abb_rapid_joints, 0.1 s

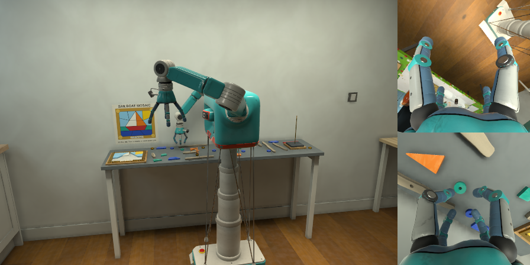R joints 14 100 -62 100 93 -42 13, 246 -603 72, -2 -1 -100, 99 -11 -2, 49, tips 0 -31 123, 31 0 123, 0 31 123, -31 0 123. L joints 92 92 -62 99 -68 110 -57, 389 429 485, 0 0 -100, 0 -100 0, 126, tips 0 73 123, 73 0 123, 0 -73 123, -73 0 123. Torso joints 551. Base. Camera 439 1589 738, -15 -95 -26, -99 16 -2
T_ROB_R: MoveAbsJ [14.3,99.7,-61.7,100.3,92.7,-42.1,12.9], vmax, fine, tool0;
T_ROB_R: g_MoveTo 48.6;
T_ROB_R: Set_thumb [0.0,-30.9,123.3];
T_ROB_R: Set_index [30.9,0.0,123.1];
T_ROB_R: Set_middle [0.0,31.1,123.1];
T_ROB_R: Set_ring [-31.0,0.0,123.0];
T_ROB_L: MoveAbsJ [91.6,91.6,-62.3,99.2,-68.1,109.9,-56.8], vmax, fine, tool0;
T_ROB_L: g_MoveTo 126.1;
T_ROB_L: Set_thumb [0.0,72.7,123.1];
T_ROB_L: Set_index [72.8,0.0,123.1];
T_ROB_L: Set_middle [0.0,-72.8,123.1];
T_ROB_L: Set_ring [-72.8,0.0,123.1];
Set_torso [550.6];
Set_base [0.0,0.0,0.0];

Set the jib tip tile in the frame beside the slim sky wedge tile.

T_ROB_R: MoveAbsJ [14.5,99.4,-61.7,100.0,92.7,-42.5,12.9], vmax, fine, tool0;
T_ROB_R: g_MoveTo 48.8;
T_ROB_R: Set_thumb [0.0,-31.0,123.3];
T_ROB_R: Set_index [31.5,0.0,123.1];
T_ROB_R: Set_middle [0.0,31.2,123.0];
T_ROB_R: Set_ring [-30.7,0.0,122.9];
T_ROB_L: MoveAbsJ [91.6,91.2,-62.4,98.7,-68.3,110.0,-57.0], vmax, fine, tool0;
Set_base [-43.2,-0.1,0.1];
